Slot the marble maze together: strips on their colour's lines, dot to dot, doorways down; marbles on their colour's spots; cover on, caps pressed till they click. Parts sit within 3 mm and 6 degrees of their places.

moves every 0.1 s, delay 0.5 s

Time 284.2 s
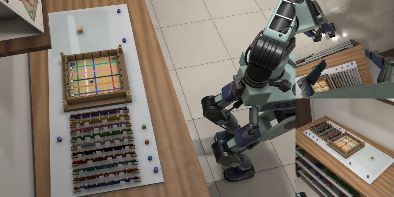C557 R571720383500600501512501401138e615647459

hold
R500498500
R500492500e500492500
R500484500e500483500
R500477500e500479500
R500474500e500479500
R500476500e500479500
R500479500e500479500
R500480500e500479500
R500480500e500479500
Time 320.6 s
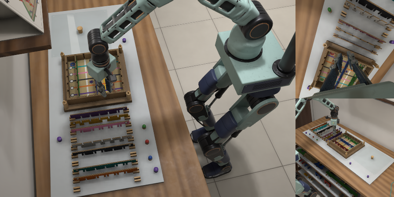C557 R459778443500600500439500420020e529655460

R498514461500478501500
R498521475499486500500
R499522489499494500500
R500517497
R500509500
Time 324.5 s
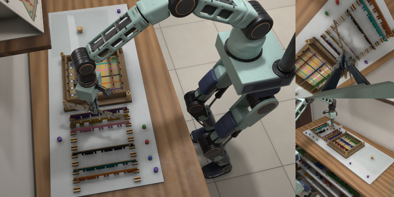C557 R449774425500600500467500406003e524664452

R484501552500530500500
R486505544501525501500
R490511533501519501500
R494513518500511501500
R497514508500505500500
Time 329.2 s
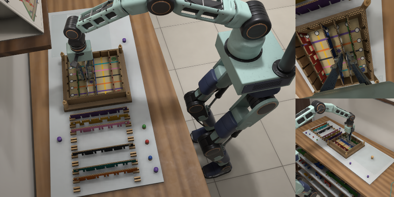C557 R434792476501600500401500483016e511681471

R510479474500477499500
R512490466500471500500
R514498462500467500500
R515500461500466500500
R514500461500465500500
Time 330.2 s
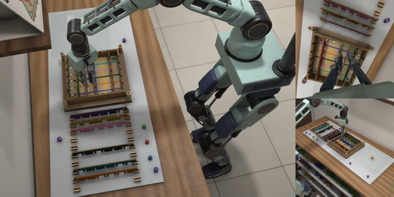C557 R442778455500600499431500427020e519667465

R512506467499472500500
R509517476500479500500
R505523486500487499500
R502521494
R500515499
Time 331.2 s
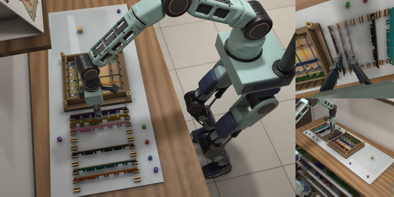C557 R453787425501600499518499402020e520668456

R500509500501500501500
R500517499
R500520499501499501500
R499516500500500501480
R500509500
R500503500500500500500
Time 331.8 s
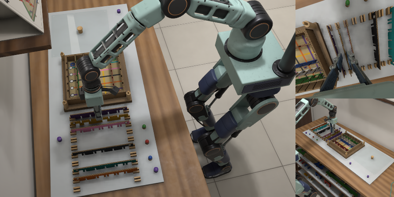C557 R453788425501600499517499402020e519670456

hold
hold
hold
hold
hold
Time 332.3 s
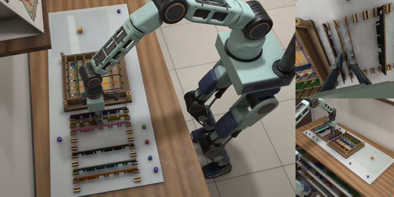C557 R453796425500600500517500402012e518674454

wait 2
R500497500
R500486500
R501473500
R501463501500499500500
R500460503500497500500
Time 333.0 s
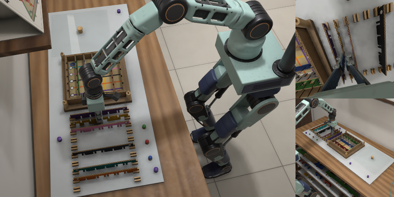C557 R453796425500600500518500402003e518674454

R500464512500490499500
R501471523501482499500
R500483533500474500500
R499495537500470500500e499492532
R499501540501468500500
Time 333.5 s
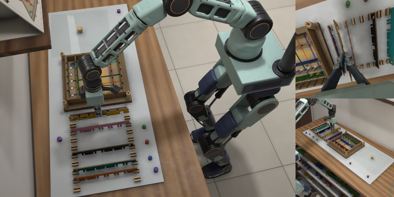C557 R453784425499600500519500402003e521667455

R500501540501468499500
R500500540501468499500
R499500539501468500500
R500500540501467500500
R500500540500467500500
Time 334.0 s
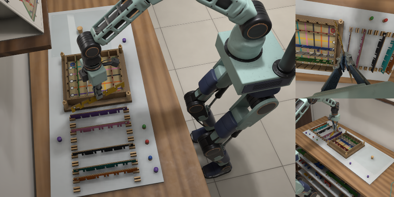C557 R453773440499600500558500419003e524659467

R500500539500468499500
R499501537501470500500
R499505531501475500500
R500510524500480500500
R500514515500488500500
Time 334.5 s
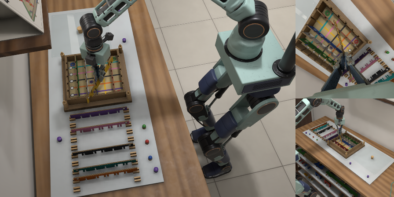C557 R453773464499600500597501474003e525657486

R500514506500495500500
R500510501
R500505500
R500501500
hold
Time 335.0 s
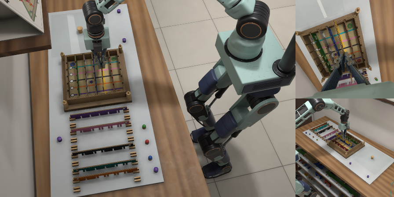C557 R453776479500600500599500515003e526659497

hold
R499500500
R498501500499500499500
R499502499
R500503500499500499500
R500504500
R500504500
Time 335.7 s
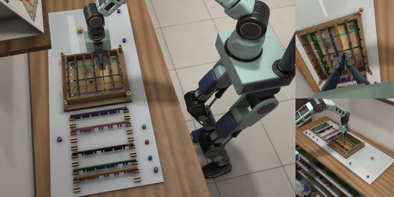C557 R453780480500600500599500517003e524661498

R500503500
R500502501
R500502501
R500503501
R500504500
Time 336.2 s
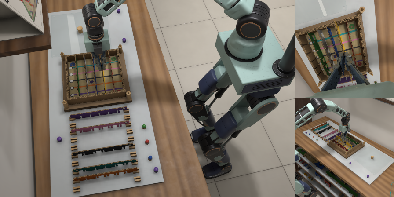C557 R452781480501600498599499517003e523663498

R500504499501500500500
R500504499502500501500
R500505499
R500506500
R500506501
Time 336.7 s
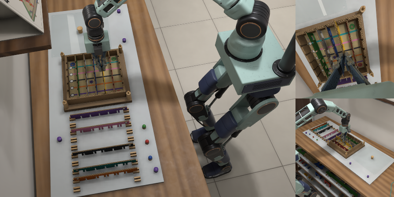C557 R452783480501600498599499517003e523664499

R500506500
R500505500
R500506500
R500506500
R500506499
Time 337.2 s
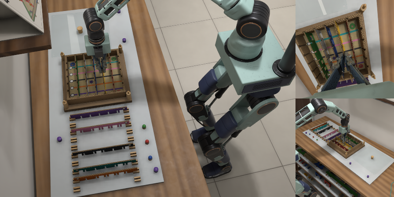C557 R452785480500600500599500517003e522665497

R500505500
R500505500
R500506500
R500505500
hold
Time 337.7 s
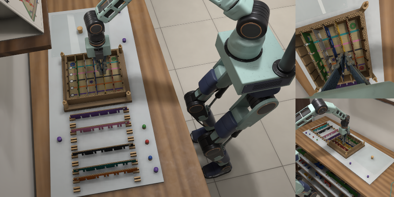C557 R452789480500600500599500517003e521666497

hold
R500500500500500500500
hold
hold
hold
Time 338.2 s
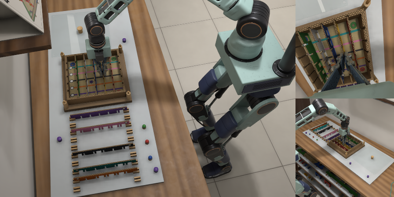C557 R452791480500600499599500517003e520668498

R500500500500500500510
hold
hold
hold
hold
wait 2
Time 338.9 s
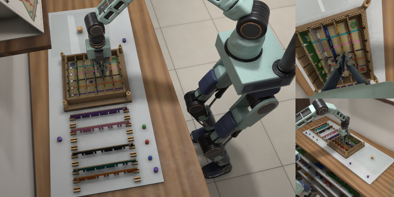C557 R452791480500600499599500517006e520668498

R500489499501500500500
R500476498501499500504
R501470488501494500500
R501472476501488500500
R501483459500480499500
R501494447500473499500
R501500440500470499500
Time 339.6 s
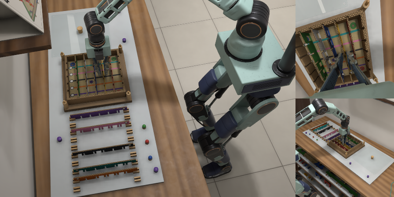C557 R452786479500600500598500518018e522665497

R502501440501470500500
R502501440500470500500
R502501439500470500500
R502501441500470500500
R502501439500470500500
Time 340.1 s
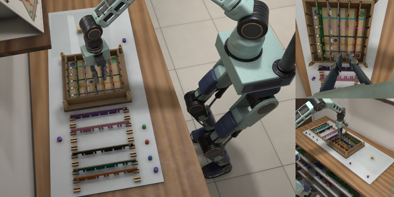C557 R453778460501600501586499550020e522662491

R502501439499470500500
R501501440499469500500
R501501442500470501500
R502503445500473501500
R502511456500479500500
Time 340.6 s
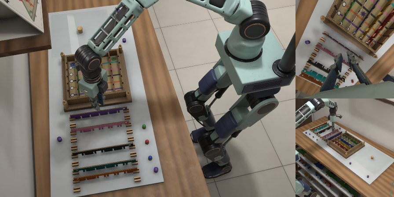C557 R454778427501600502545498589020e517669476

R501521472499486500500
R500523487499492501500
R499518496
R500512499
R500507500
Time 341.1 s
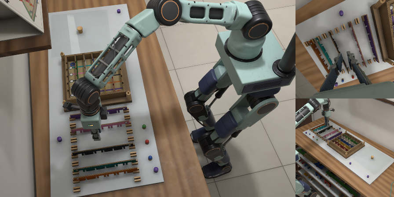C557 R454780395500600502492498600020e514682456

R499502501
hold
hold
hold
R499507500499501500500
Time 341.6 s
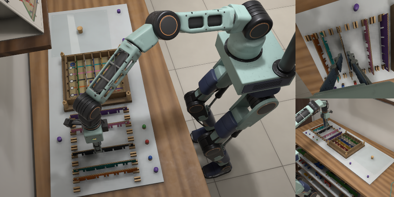C557 R455789390500600501482499598020e513691449

R498514500498501499500
R498516501
R499513500500500500480
R500507499
hold
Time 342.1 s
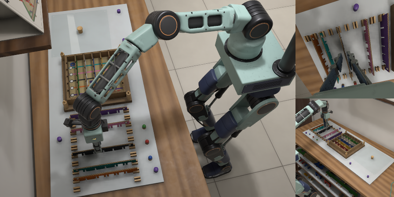C557 R454790390499600501482499598020e513691449

hold
hold
hold
hold
hold
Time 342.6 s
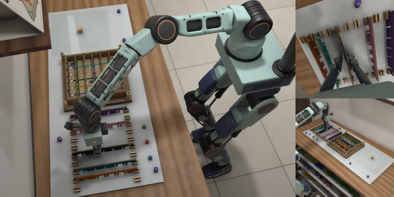C557 R454796390500600500483500599020e512695449

hold
hold
hold
hold
hold
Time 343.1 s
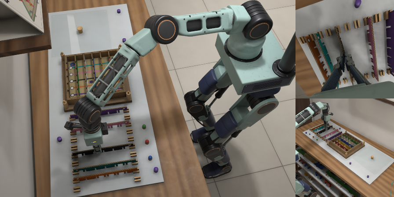C557 R454796390500600500483500599003e512695449

hold
R500498500
R500486501
R500472501e501486507
R500462501
R500460503500503500500
R500463511500511499500
R499472521500520499500
R498485527500527499500
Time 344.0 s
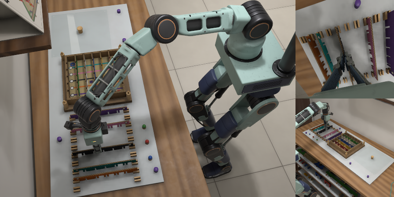C557 R454794390500600500483500599003e512694449

R497495531500532499500
R498500533500533499500
R498501532500533500500
R498500533500533500500
R497500533500533500500
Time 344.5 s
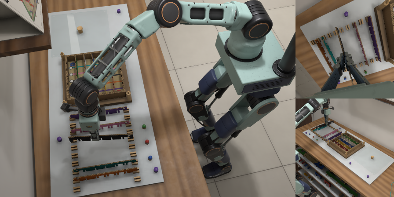C557 R453775395500600499499501600003e514681455

R497500533500533499500
R498500532500532499500
R498500532500533500500
R498500533500533500500
R498500533500532499500
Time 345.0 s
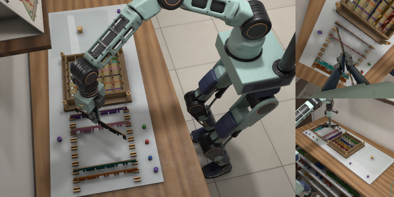C557 R452773413500600499558501582003e516672466

R497500533500533499500
R498500531500533500500
R498500532501533500500e504494511
R498500532500532499500e503496511
R497500533500532499500e503496509
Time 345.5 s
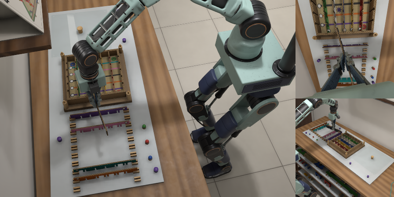C557 R451774430500600499595501532003e519665473

R497500532500533500500
R498500533500533500500
R498500533500533500500
R497500532500533500500
R498500531500532500500
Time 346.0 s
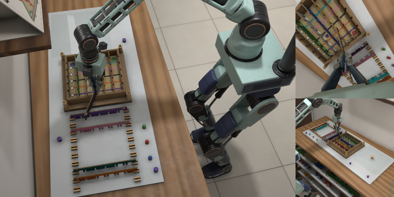C557 R450774449500600499595500469003e522661479

R498501531500531500500
R498505527500527500500
R498509520500520500500
R499513512501512500500
R500514505501505500500
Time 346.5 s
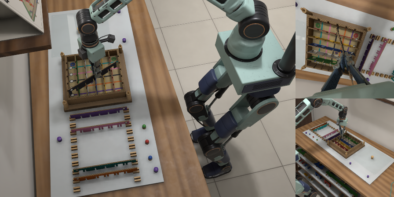C557 R449774466500600499559499419003e523659483

R500511500
R500505500500500500500
hold
hold
hold
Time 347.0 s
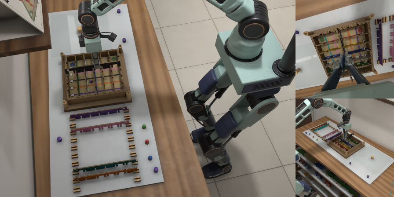C557 R448777479500600499519499402003e523660485

hold
R499501499
R498501498500501500500
R499502499
R500503500500500501500
R501503500
R500503500
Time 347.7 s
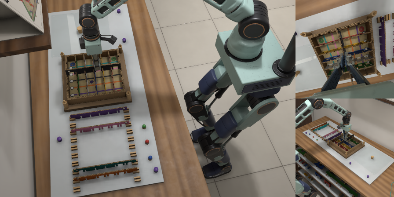C557 R448780479500600500518500402003e522662485

R501502500
R501502501
R501502500500500499500
R500504500
R499505500500500499500
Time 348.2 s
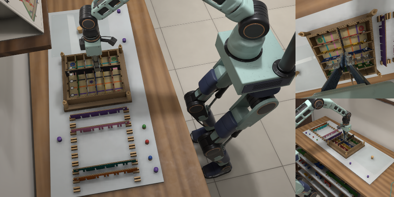C557 R448782479499600500517500401003e521662484

R500505500500500499500
R500504500500500499500
R499504500
R499505500
R500506500
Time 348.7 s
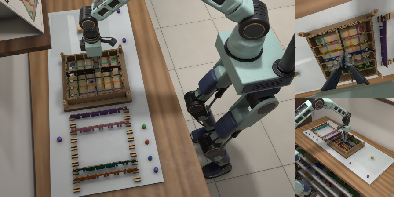C557 R448783479500600500517500401003e521663484

R500506500
R500506500
R500506500
R500505500
R500505500
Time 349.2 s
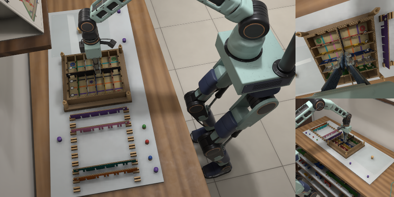C557 R448785479502600500517499401003e519665484

R500506500
R500506500
R500505500
R500503500
hold
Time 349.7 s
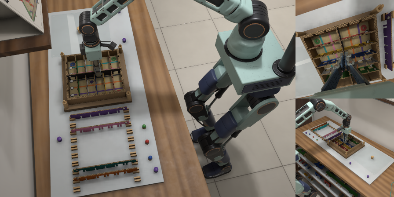C557 R448789479501600500517499401003e518667484

hold
R500500500
hold
hold
hold
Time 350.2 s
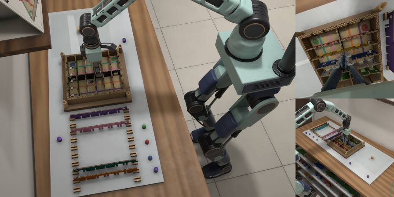C557 R448791479501600500517499401003e517668484

R500500500500500500510
hold
hold
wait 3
R500495500
R500483500
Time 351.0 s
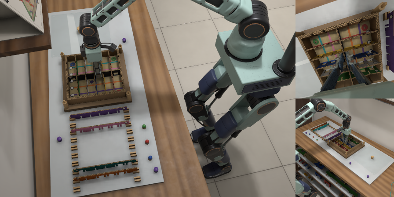C557 R448791479501600500517499401016e517668484

R501473495500500500504
R504471482
R506477467
R509488453
R510497445
R511501442
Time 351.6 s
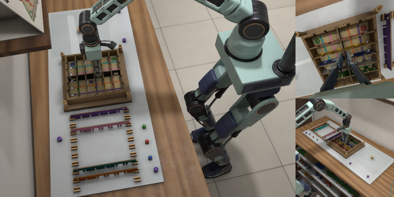C557 R448786479501600500517499401016e519666484

R510501442
R510500442500500501500
R510500442
R510501445
R509506451
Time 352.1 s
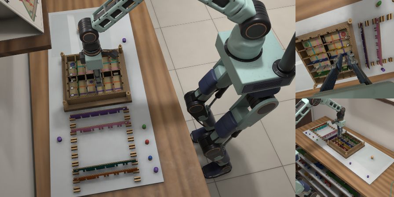C557 R452778456501600500517500401020e523660474

R507515463
R504521479
R501521492
R500516498
R500508500
